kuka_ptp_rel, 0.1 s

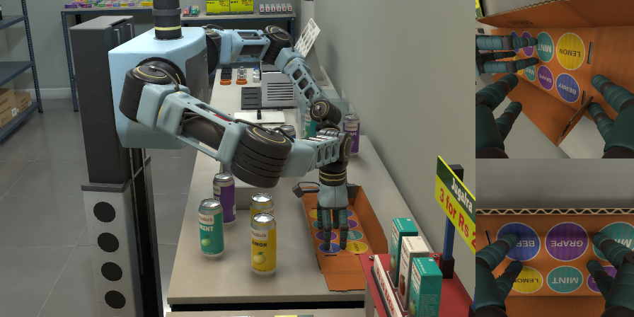R joints 72 28 -96 96 -108 78 150, 436 -66 17, 1 0 -100, -20 98 0, 80, tips 18 -48 131, 19 49 131, -19 47 131, -19 -48 131. L joints 84 58 -116 111 -66 24 128, 435 94 58, 15 -70 -70, -14 69 -72, 80, tips 19 48 131, 19 -48 131, -19 -48 131, -19 49 131. Torso joints 682. Base. Camera 468 -1331 699, -18 91 -36, 98 18 -3

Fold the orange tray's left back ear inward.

R: GRIP(77.8)
R: SET_middle({middle_x 0.0, middle_y 1.2, middle_z -0.4})
L: PTP_REL {A1 -1.58, A2 -0.90, A3 1.38, A4 -0.91, A5 1.39, A6 -0.58, A7 -1.81}
L: GRIP(80.3)
